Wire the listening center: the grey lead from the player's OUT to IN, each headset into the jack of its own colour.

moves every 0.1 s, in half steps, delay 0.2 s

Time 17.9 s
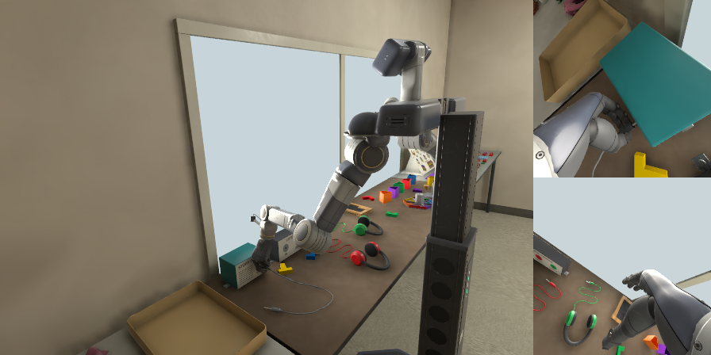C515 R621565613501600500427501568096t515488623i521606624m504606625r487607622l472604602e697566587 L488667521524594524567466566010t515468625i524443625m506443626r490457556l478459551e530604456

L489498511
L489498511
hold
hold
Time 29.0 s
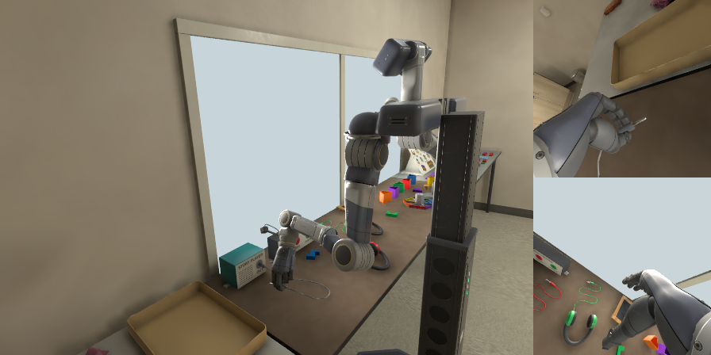C515 R621565613501600500427501568096t515488623i521606624m504606625r487607622l472604602e697566587 L504659482502600505538495592010t515467624i524443626m506442625r490458557l478458551e556611439

L561484581511526491500
L561492581511526491500
L559498582512526493500
L559502582513526490500e505508539
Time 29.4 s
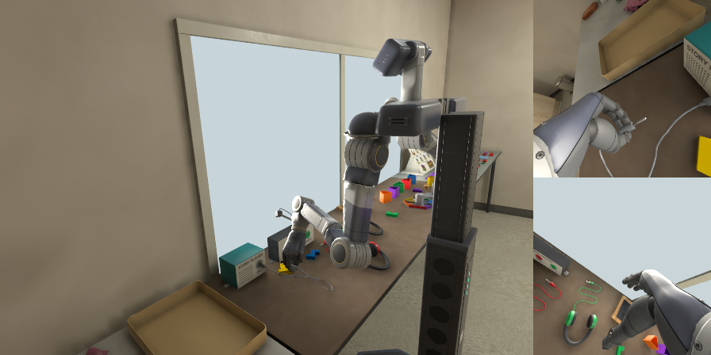C515 R621565613501600500427501568096t515488623i521606624m504606625r487607622l472604602e697566587 L517654500509599512554485583010t515467624i524443626m506442625r490458556l478458551e556613444

L559506582513526488500e492504538
L556510581511526491500e476500538
L552514576510524492500e467496537
L546516566509522490500e467492535
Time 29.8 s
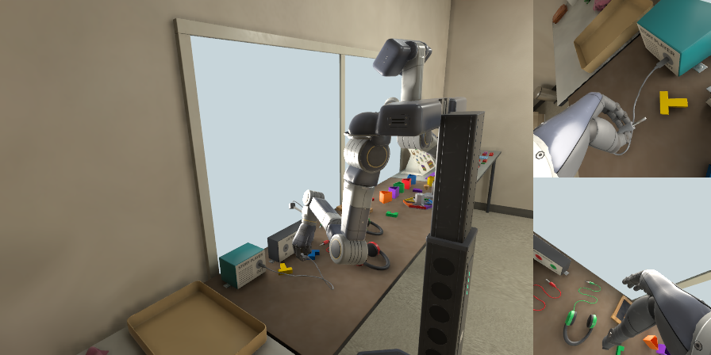C515 R621565613501600500427501568096t515488623i521606624m504606625r487607622l472604602e697565587 L530654519519596518568474569010t514467624i524443626m506442625r490458556l478458551e556615453

L534514547506516493500
L522508528505510496500
L512504513
L503500501
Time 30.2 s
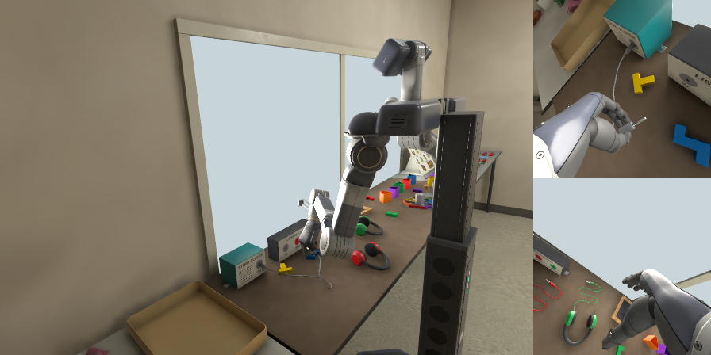C515 R621565613501600500427501568096t515488623i521606624m504606625r487607622l472604602e697565587 L539658533527594519575467557010t514467624i524443626m506442625r490458556l478458551e550613461

hold
hold
hold
hold
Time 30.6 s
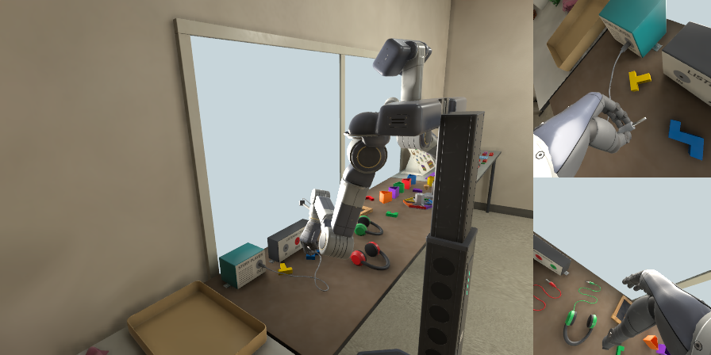C515 R621565613501600500427501568096t515488623i521606624m504606625r487607622l472604602e697566587 L540658534527594520576466556010t514467624i524443626m506442625r490458556l478458551e549613462

hold
hold
hold
L488510507500494500500
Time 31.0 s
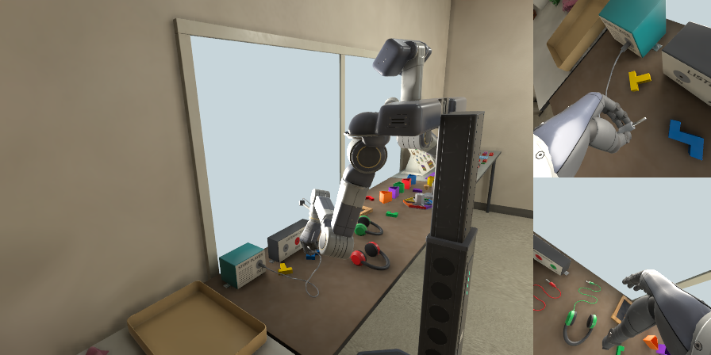C515 R621565613501600500427501568096t515488623i521606624m504606625r487607622l472604602e697566587 L540658534527594520576466556010t514467624i524443626m506442625r490458556l478458551e549613462

L472520520500486500500
L456526535500480500500
L445532546499478498500
L442530549499480498500
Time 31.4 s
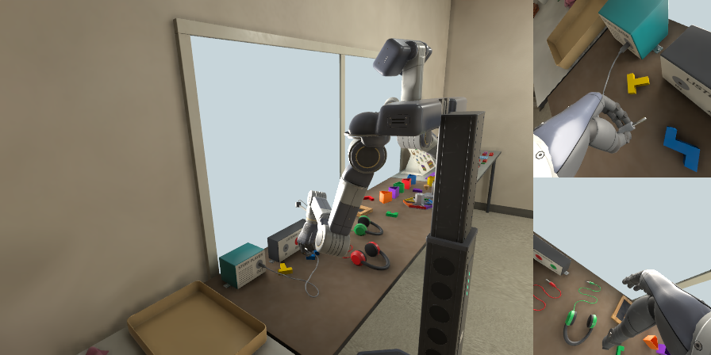C515 R621565613501600500427501568096t515488623i521606624m504606625r487607622l472604602e697566587 L534662538525594522570466563010t514467624i524443626m506442625r490458556l478458551e544611467

L445522546500484500500e459472553
L460512535503490501500
L474504521503494501500
L484500513
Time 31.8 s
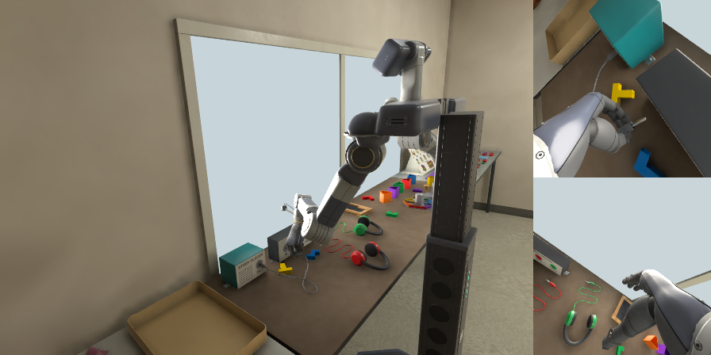C515 R621565613501600500427501568096t515488623i521606624m504606625r487607622l472604602e697566587 L523667548523594524562466571010t514467624i524443626m506442625r490458556l478458551e537607476

L487498510
L489498509
L489498509
L493498503
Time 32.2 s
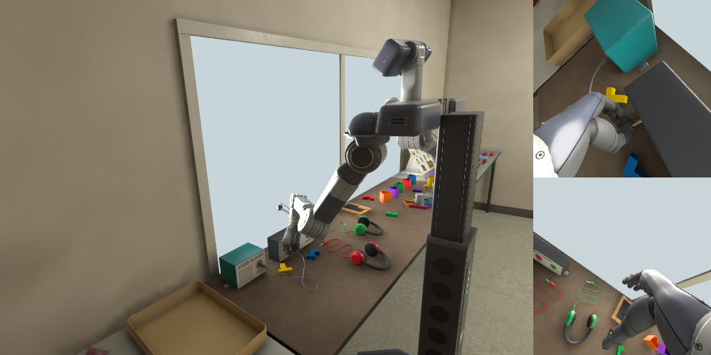C515 R621565613501600500427501568096t515488623i521606624m504606625r487607622l472604602e697566587 L519667551523594526561466571010t514467624i524443626m506442625r490458556l478458551e535605481

L497498499t503484494i498510496m500508496r500499500
hold
hold
hold
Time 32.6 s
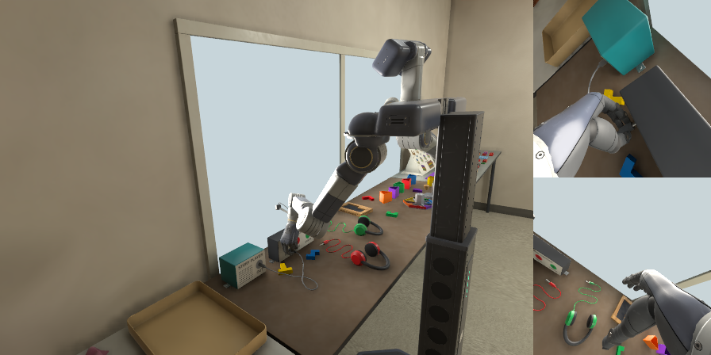C515 R621565613501600500427501568096t515488623i521606624m504606625r487607622l472604602e697566587 L518667553523594526561466571010t515467624i524443625m506442625r490457556l478458551e534604482

L494500502
L489498509
L487498512
L487498512
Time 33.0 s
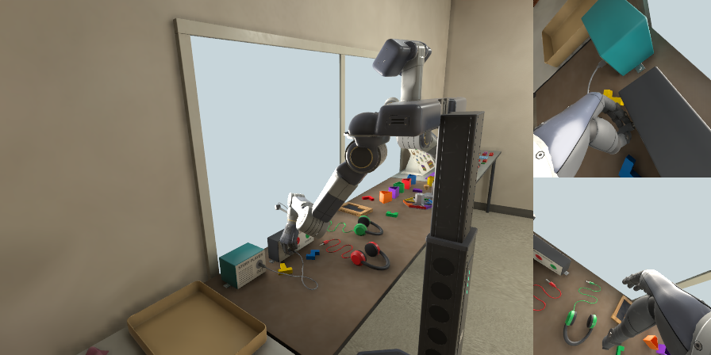C515 R621565613501600500427501568096t515488623i521606624m504606625r487607622l472604602e697566587 L517667553523594525561466571010t515468624i524444625m506442625r490457556l478458551e534603483

hold
hold
hold
L497498499t502491498i499504499m500503499
L501498497t499500500i500501500m500501500
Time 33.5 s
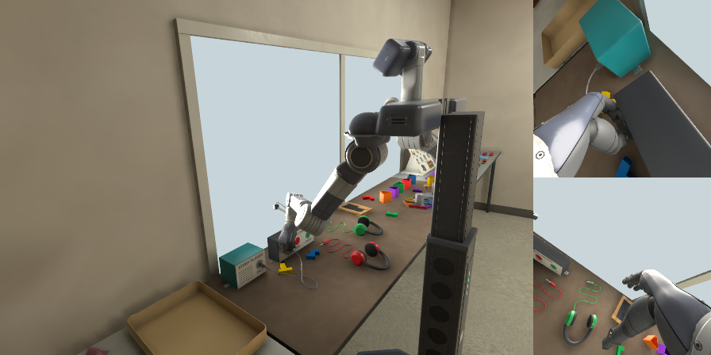C515 R621565613501600500427501568096t515488623i521606624m504606625r487607622l472604602e697566587 L516667555523594525561466571010t514467624i524444625m506442625r490457556l478458551e533602485

Lt500501500i500499500m500499500
L503498497t500502500i500497500m500497500
L511500491500502500500t500503500i500496500m500496500
L520502485501504502500t500503500
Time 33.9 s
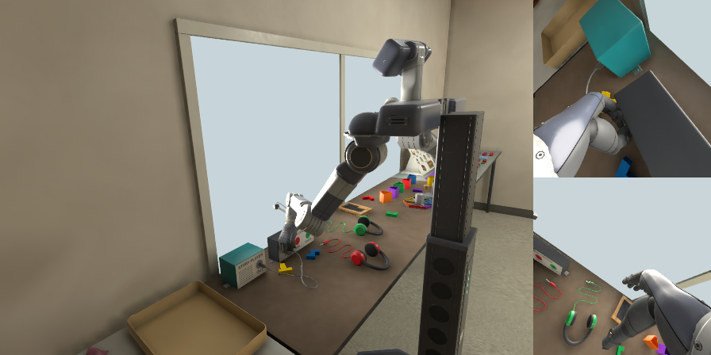C515 R621565613501600500427501568096t515488623i521606624m504606625r487607622l472604602e697566587 L516667555523594526561466571013t514469624i524442626m506441625r490457556l478458551e533602484

L514500488t500501500
L507498495i500496500m500498500r500502503l500501504
L501500497t501499500
Lr500502503
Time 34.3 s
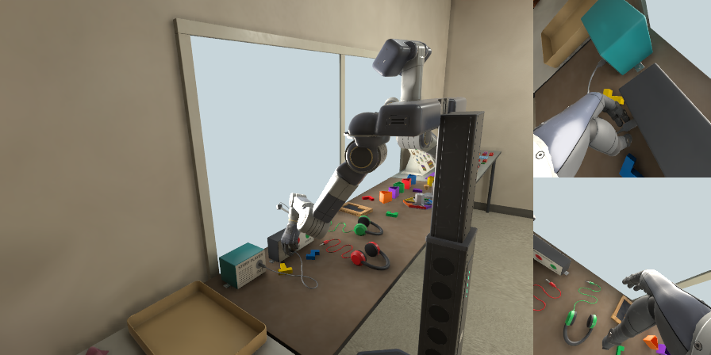C515 R621565613501600500427501568096t515488623i521606624m504606625r487607622l472604602e697566587 L519667553522594525563466570019t514472624i524438626m507437625r490457556l478458551e534604482

Lt501495500i499506500m500504500r500501508l501502506
Lm500505500r500501507
Lt500495500i500507500m500505500
Lt500496500i500502499m500505500
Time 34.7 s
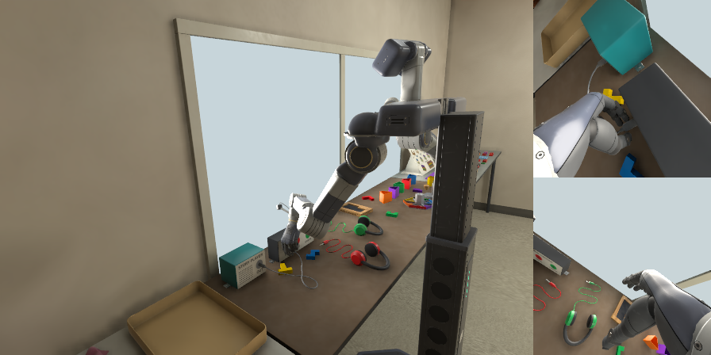C515 R621565613501600500427501568096t515488623i521606624m504606625r487607622l472604602e697566587 L519668553522594525563466570015t515469624i524439626m507438625r490460564l478461557e534604482

Lt500501500m500505500
Lm500505500
Lt501490497i499506498m499503498
Lt503471489i498514495m499510494r500500498l500499498
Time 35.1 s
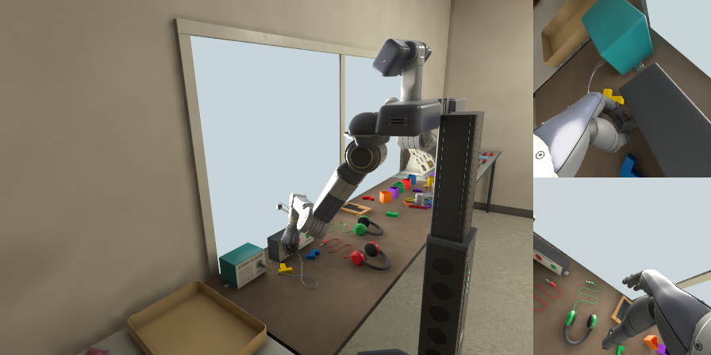C515 R621565613501600500427501568096t515488623i521606624m504606625r487607622l472604602e697566587 L519668553522594525563466570011t515468625i524440626m507444626r490460566l479461560e534604482

Lt506457477i496521491m498517489r500500497l501500497
Lt507455473i495524489m498521487r500500497l501500497
Lr500500497l501499497
Li495525488r500500497l501500497
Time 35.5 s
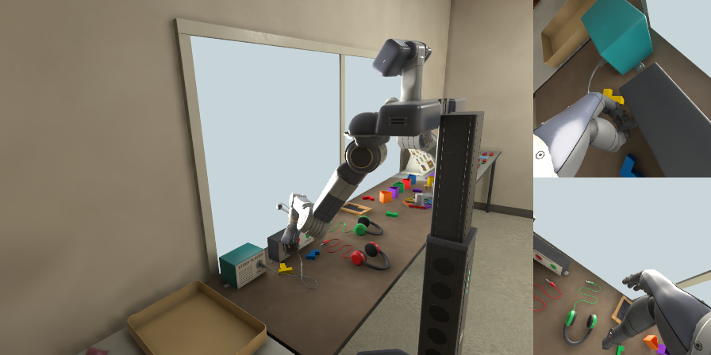C515 R621565613501600500427501568096t515488623i521606624m504606625r487607622l472604602e697566587 L519668553522594525563466570006t515464624i524441625m508445625r490460564l479461557e534604482

Lt507456473m497522487r500500497l500500498
L492500507i495526488r500500497l500500498
L487498516
L485494521t508455473r500499498l500499498
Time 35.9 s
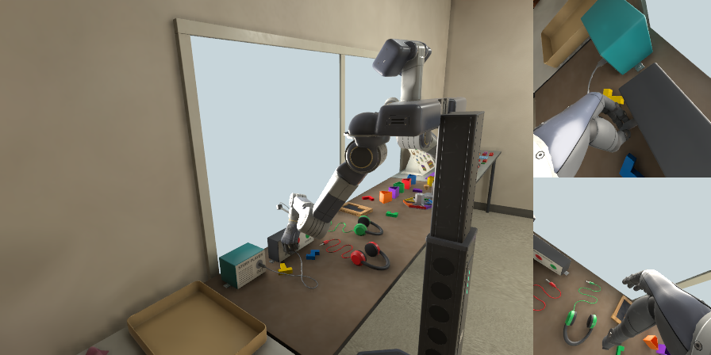C515 R621565613501600500427501568096t515488623i521606624m504606625r487607622l472604602e697566587 L519668553522594525563466570006t515464624i523441625m507444625r490460560l479461554e534604482

L482494525
L479492523504500500500
L481492516i494527487m498524486r499499499l500499499
L481496512
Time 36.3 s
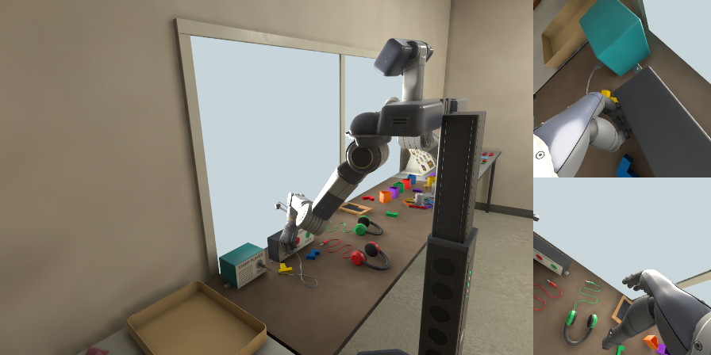C515 R621565612501600500427501568096t515488623i521606624m504606625r487607622l472604602e697566587 L517667555523594524562467571006t514463624i524441626m507444625r490459558l479460552e533602486

L479498513
L479500517r500499499l500499499
L479502523e490484517
L477500524
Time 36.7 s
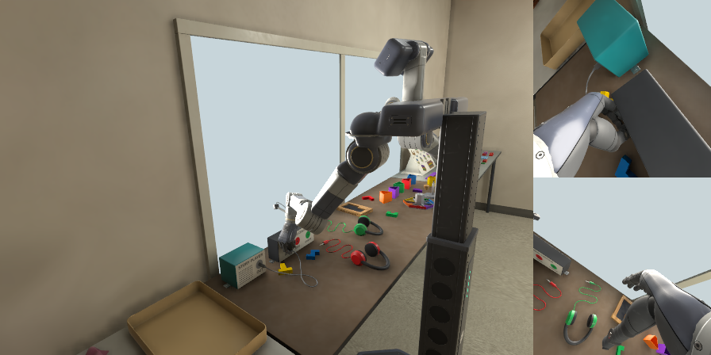C515 R622565612501600500427500568096t515488623i521606624m504606625r487607622l472604602e697565587 L516667556524594524562466571006t512464624i524442626m505445626r490458557l478458551e533601487

L477496522
hold
hold
L487496510
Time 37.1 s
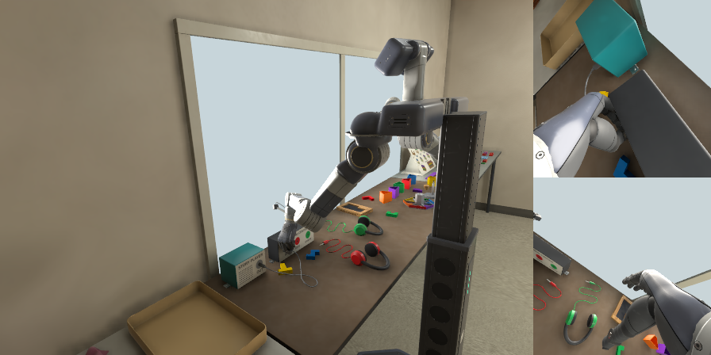C515 R622565612501600500427500568096t515488623i521606624m504606625r487607622l472604602e697566587 L516668557525594524561466571005t509463623i524442626m505444626r490458556l478458551e532600488

L496496500
L501498493
L504498490
L505496491
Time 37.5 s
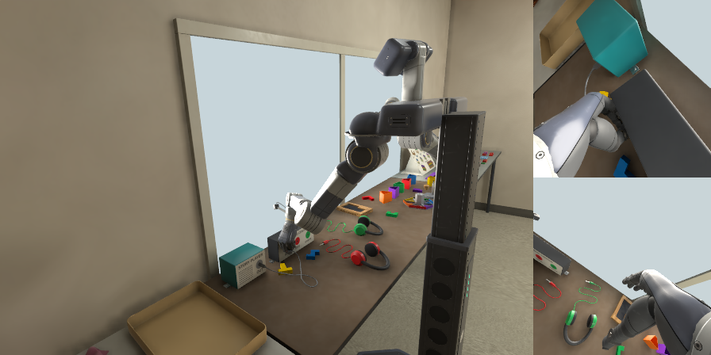C515 R621565613501600500427501568096t515488623i521606624m504606625r487607622l472604602e697566587 L516668556523594525562466571005t511463623i525441626m505444626r490458556l478458551e532601487

hold
hold
L504498494
hold
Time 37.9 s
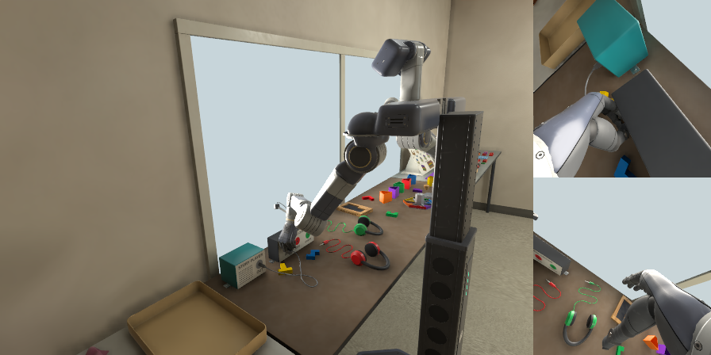C515 R621565613501600500427501568096t515488623i521606624m504606625r487607622l472604602e697566587 L516667556523594526562466570006t512463624i525441626m506444626r490458556l478458551e533602485

Rr500499500
Ri501500500m501500500r500480501l501492504
Ri502500500m502500500r501448487l503463506
Ri502500500r502438457l507439486
Rr502460448l506448460
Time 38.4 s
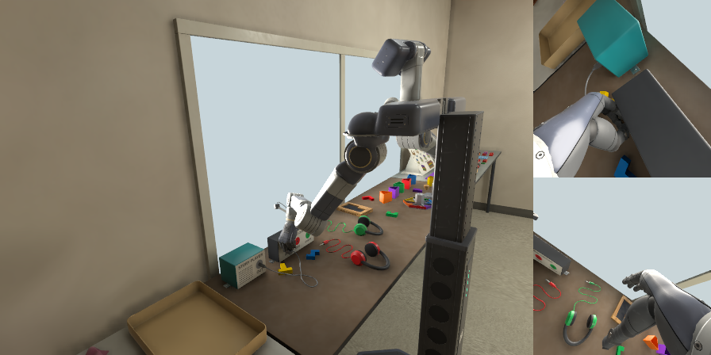C515 R621565613501600500427501568096t515488623i521606624m504606625r487601622l472602603e697566586 L516667556523594526562466570006t512463624i525441626m506444626r490458556l478458551e533602484

Rr502488463l504475456
Rr501499488l500497472
Rr500500498l500500492
R498502496t500504501i500493501m500496500r500500497l500501496 Lt509456474i493526488r500499500
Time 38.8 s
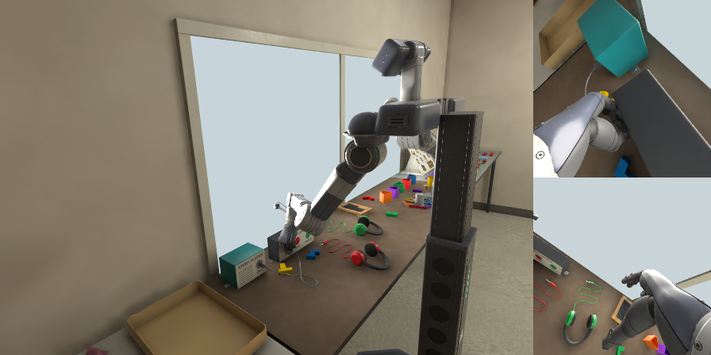C515 R621565613501600500427501568096t515488623i523606624m506606625r490540570l479538566e697566586 L516667556523594526562465570006t512463624i525441626m506444626r490458556l478458551e533602484

R490516491t500512501i500485501m500488500 L504500494t507466484i495519492m499516490r500500501l500501501
R480536487500502500500i501486500m500488500 L502500495t504492496i498503497m500500496r500501503l501502505
R467560483500504500500t500513500i501489500m500488500 Lt502510501i498492499m500488499r500502508l501501506
R456576481500504500500t500512500i500488500m500488500 L498496494t501513501i499490499m498487500r500501505l501502507
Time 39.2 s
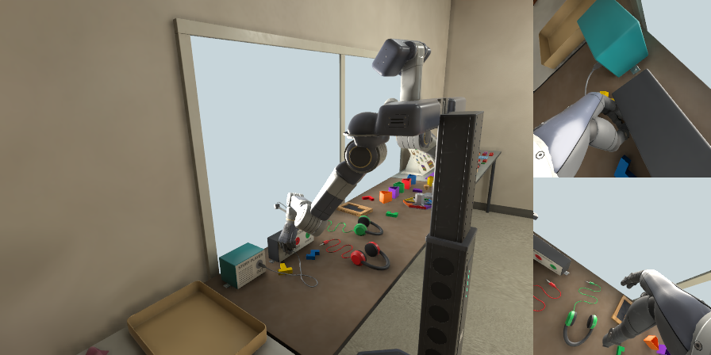C515 R619568612501600500427501568085t515496624i523594626m506598625r490540567l478539560e696568586 L516668556523594526562466570006t513463624i526441626m509444626r490458557l478459551e533602485

R451582479500504500500t500513500i500487500m501488500e478550489 L495478487t501514501i499490500m499488501
R451584479t500513500i500488500m501488500e479548485 L492456480499504503500t500507500i499496500m499496500r500500502
R452584478503504501500t500511500i500489500m500488500e475550482 L482432473494512507500t500501500
R452582478503506501500t500510500i500495500m500488500e474550483 L473416466490520508500i500501500m500501500r500500502
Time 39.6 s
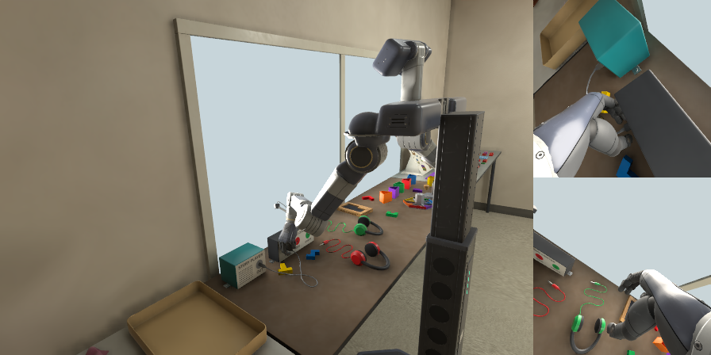C515 R611583609501600499429501570058t515509624i524580625m506585625r490540567l478539560e693577584 L516666554523594526562466570029t515475624i524431625m507431625r490459563l479461559e533602483

R453582480t500507500i500496500m500495500e471548482 L467420466489526511500r500500502
R451584481500504500500t500502500m500496500e472544479 L464432469487530516500
R451584481500504500500t500499500i500499500m500499500e472540479 L463436474488530518500
R454584482501504502500t500505499i499496499m500495499r500501499l501500499e473538476 L463438474490530517500
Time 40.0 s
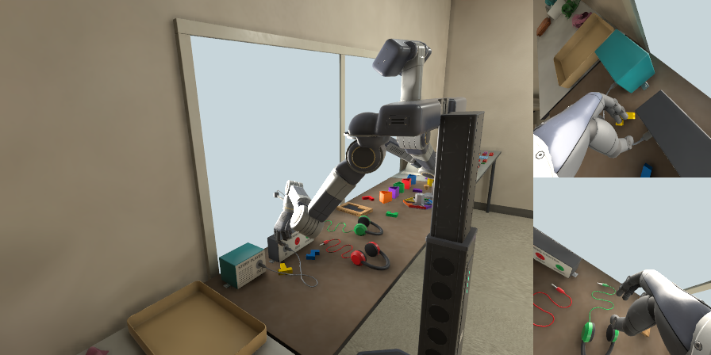C515 R600602605501600500431501572034t515522624i524571625m507571625r490540567l478539560e687588580 L511649548520597517573474563031t515476624i524430625m506430625r490460565l479461559e528601479

R454584482501504502500t500502500i500499500m500499500l501500500e472536479 L465440473490532517500
R453582480502504499500t500506499i500498499m500497499r500500499e467534483 L467438472490532519500
R453582480502504499500t500499500i500502500m500502500r500500501e465532484 L465438473492530518500
R453584480501506502500e466530481 L465440471492530518500
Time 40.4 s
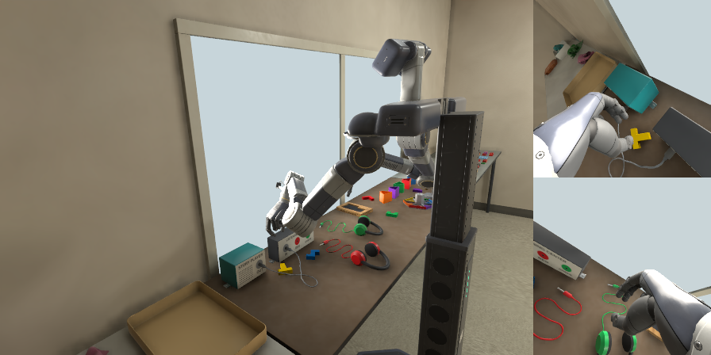C515 R588624601500600499433501575028t515525624i523568625m506568625r490541566l479539559e679598574 L501634541507600504590492542031t515476624i524430625m506430625r490460566l479461559e520595472

R454584482i500502501 L467440472495532519500
R454584482500504500500 L467440472498532520500e470468454
R455584479500504500500 L466440470498530520500
R455582479501504502500r500500499 L466440470498530520500
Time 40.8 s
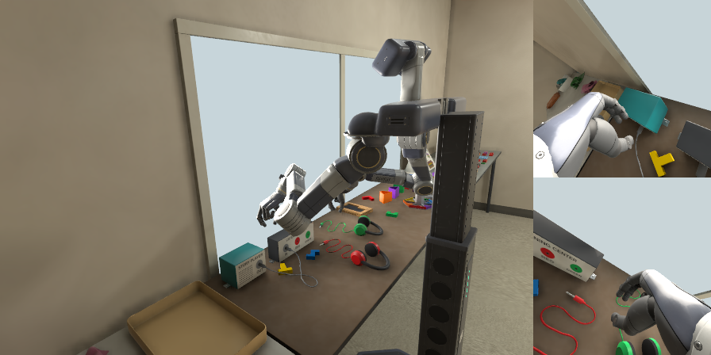C515 R579640597500600500436500577030t515525624i523569625m506569625r490540567l479539560e674603571 L494622535495600499597505522031t515476624i524430625m506430625r490460566l479461559e515591466

R456576483503504501500 L466438470499530520500
R464566486502504499500 L466440470501530519500e487468432
R476548488 L470446473503528518500e494468431
R486530493501502502500 L475452476502524516500
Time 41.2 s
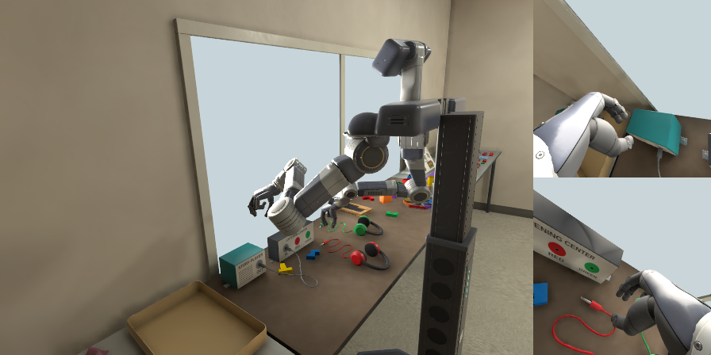C515 R567661593500600500438500579030t515524624i524569626m506570625r490540566l479539560e662611564 L484607528477597501597523496031t515476624i524430625m506430625r490460566l479461559e510582449

R495514498 L482464482503518512500
L489476489503512507500
R502498499 L496488495502506504500
hold
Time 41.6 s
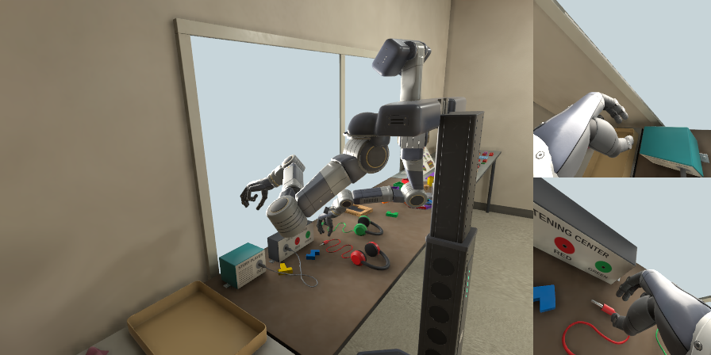C515 R564667591500600500439500579030t515524624i523569626m506570625r490540566l479539560e659612562 L479598524468594507592533480031t515476624i524430625m506430625r490460566l479461559e511578438

hold
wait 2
L504498500
R504498498
L503498501
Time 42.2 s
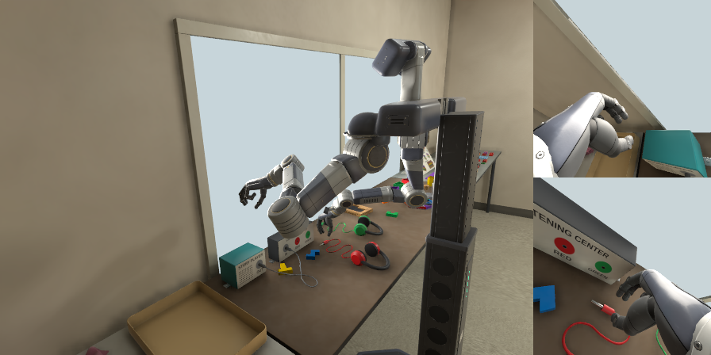C515 R564667591500600500439500580030t515524624i523569626m506570625r490540566l479539560e659612562 L478597523467594508592534479031t515476624i524430625m506430625r490460566l479461559e511578437

hold
R502498499
hold
R502504499
R502514499
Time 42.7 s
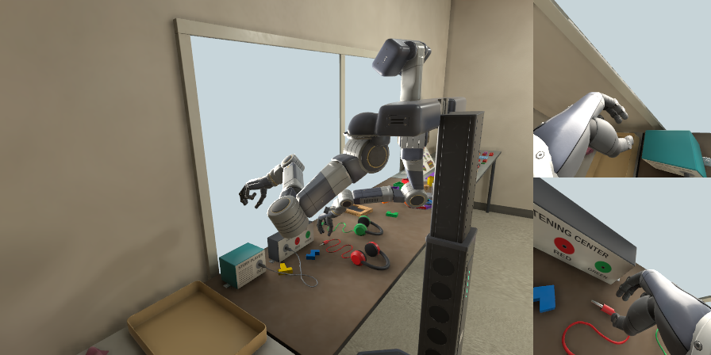C515 R564666591500600500439500580030t515524624i524569626m506570625r490540566l479539560e660612562 L478597524467594508592534479031t515476624i524430625m506430625r490460566l479461559e511578438

R502524499498498501500
R502534499498496501500
R502538499
R502536499
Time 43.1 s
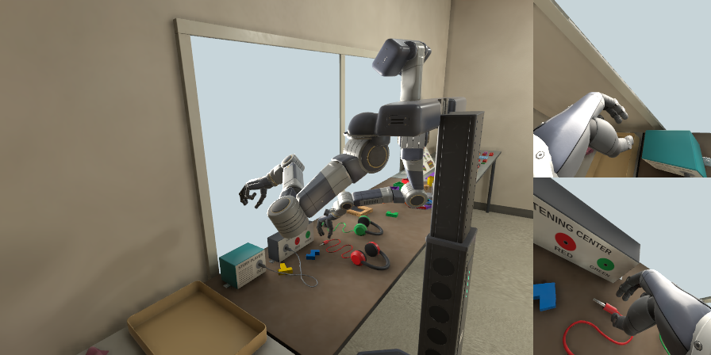C515 R564670591500600500439500579030t515524624i523569626m506570625r490540566l479539560e660612562 L478597524467594508592534479031t515476624i524430625m506430625r490460566l479461559e511578438

R502528499
R502518499
R502510499
R502504499
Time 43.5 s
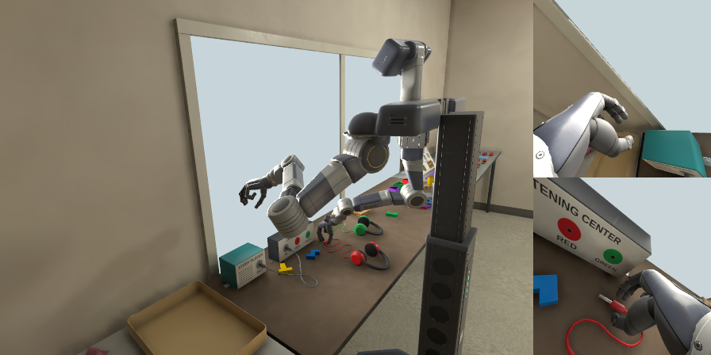C515 R564678591500600500438500578030t515524624i523569626m506570625r490540566l479539560e659612561 L478597524467594508592534479031t515476624i524430625m506430625r490460566l479461559e511578438

hold
hold
Rt500504501i500494500m500496501
hold
Rt500504500i500494500m500495500
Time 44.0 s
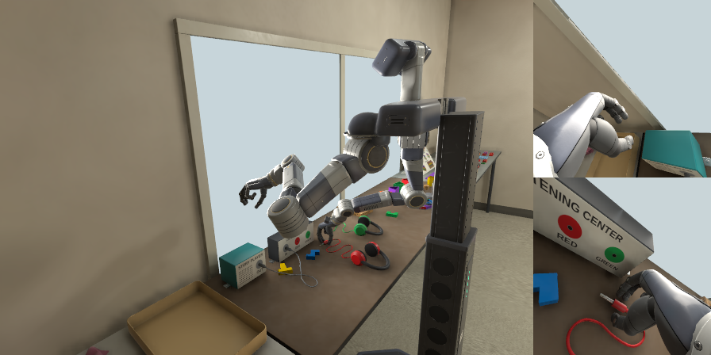C515 R564679591500600500438500578030t515524624i524569626m506569625r490540566l479539560e658613560 L478597524467594508592534479031t515476624i524430625m506430625r490460566l479461559e511578438

Rt500506500i500494500m500494500
Ri500494500m500494500
Rt500505500i500494500m500494500
Rt500506500i500493500m500494500
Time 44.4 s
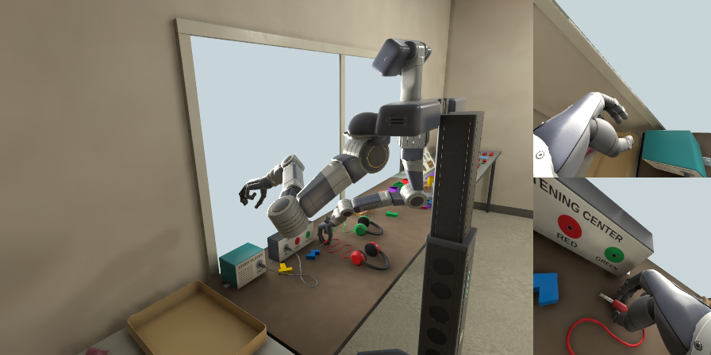C515 R564679591500600500438500578015t515531625i524560626m506561626r490540566l479539560e658613560 L478597524467594508592534479031t515476624i524430625m506430625r490460566l479461559e511578438

Rt500502499i500498499m500494499
Rt500508497i499496498m500497498
Rt501515495i498494497m499495497r500500497l500500498
Rt502521493i498491497m499494496
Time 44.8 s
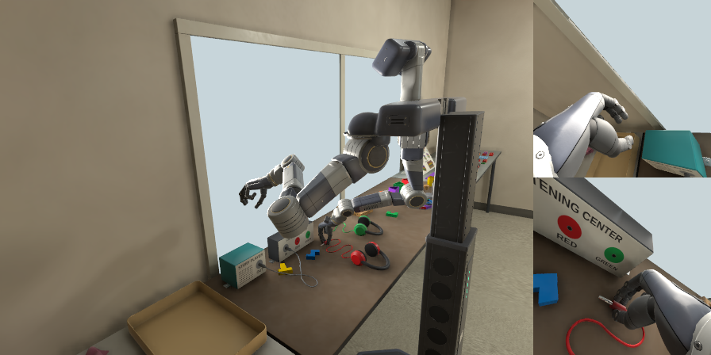C515 R564679591500600500438500578012t515531625i524557626m507558626r490540566l479539560e658613560 L478597524467594508592534479031t515476624i524430625m506430625r490460566l479461559e511578438

Rt502519494r500500497l501500497
Rm500493497r500500497
Rl501500497
Rr500500497
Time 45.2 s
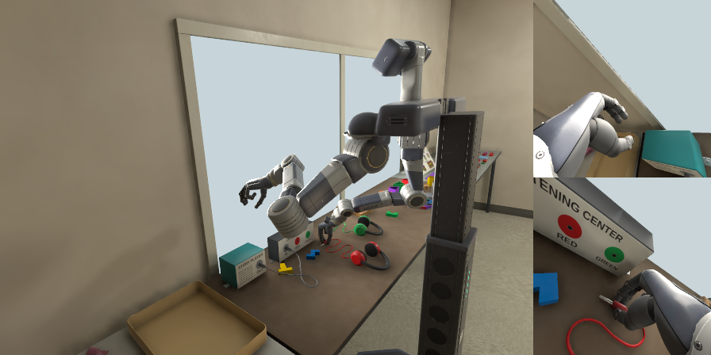C515 R564679591500600500438500578010t515533624i523557626m506558625r490540563l479539557e658613560 L478597524467594508592534479031t515476624i524430625m506430625r490460566l479461559e511578438

hold
Rm499492496r499500497l500500498
R504488498
R504468494
R504444488499506498500r500501499l500501499
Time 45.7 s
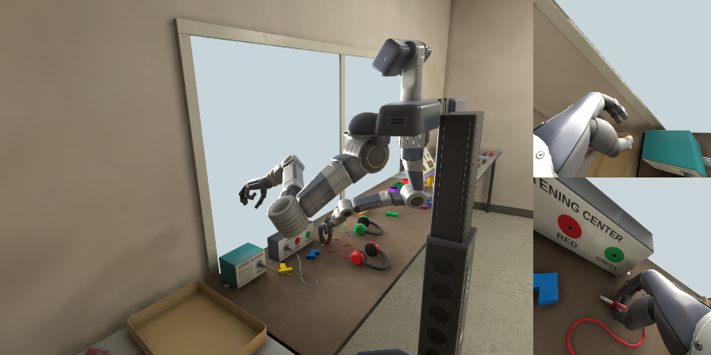C515 R564678591500600500438500578010t515533624i524557626m507558625r490540559l479539553e659612560 L478597524467594508592534479031t515476624i524430625m506430625r490460566l479461559e511578438

R504422477497514497500
R498418468494522496500
R493432466494530496500m499493497r500501499l500501499
R494454464491532495500e449516454
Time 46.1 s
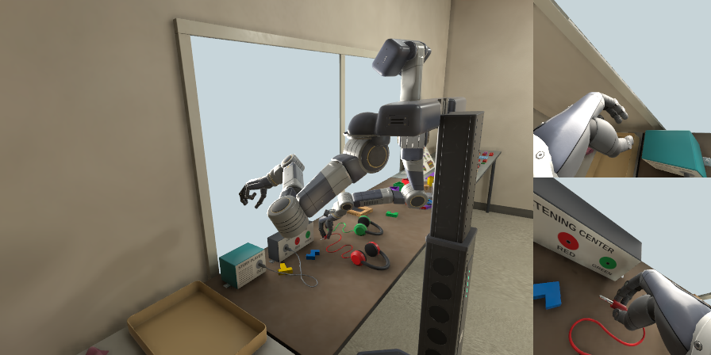C515 R565667588501600498442502581010t515533624i524557626m506558625r490540558l479540552e659613560 L478597524467594508592534479031t515476624i524430625m506430625r490460566l479461559e511578438

R496472465491530495500e461504499
R495480467492528497500r500501499l500501499e466498533
R494484468492530497500e463492547
R493488466490532497500e458490545
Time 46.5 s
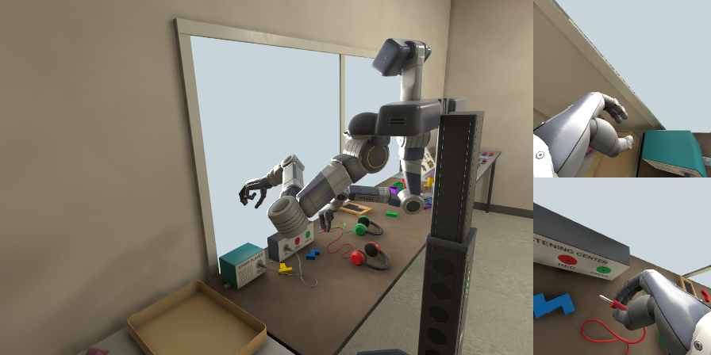C515 R563656581503600492462508592010t515533624i524557626m506558625r490541557l478541551e650616552 L478597523467594508592534479031t515476624i524430625m506430625r490460566l479461559e511578438

R492492464490534497500
R491494463491532499500
R491496463491532499500
R492500464491532499500
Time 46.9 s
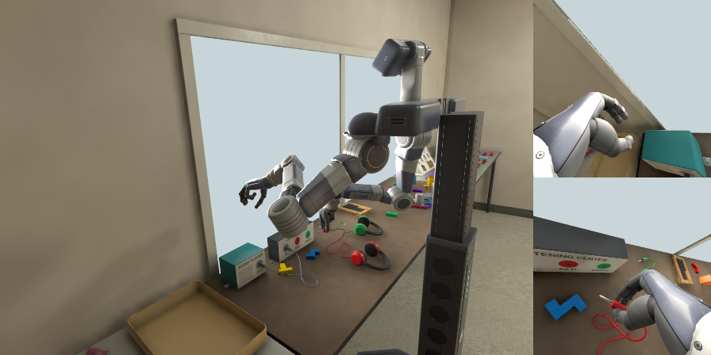C515 R561653573502599485487515598010t515533624i524557626m506558625r490542556l478542551e641614560 L478597524467594508592534479031t515476624i524430625m506430625r490460566l479461559e511578438

R492502464490532502500
R494504464490534502500
R495504465490534502500
R493506466490532502500
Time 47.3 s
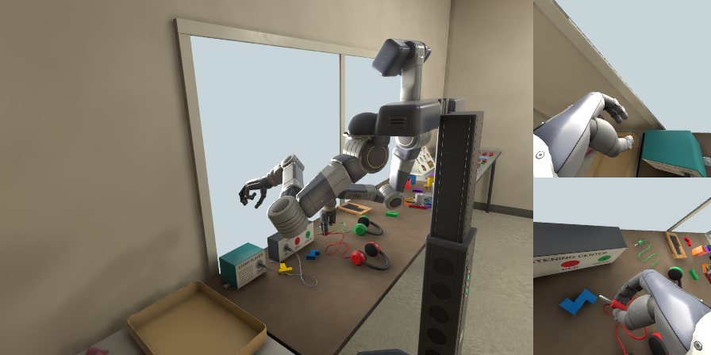C515 R559653564496597478514523596010t515533624i524557626m506558625r490542556l478542551e632613562 L478597524467594508592534479031t515476624i524430625m506430625r490460566l479461559e511578438

R493508466490532502500
R495510465493532503500
R495512467493530505500
R498512473493526505500
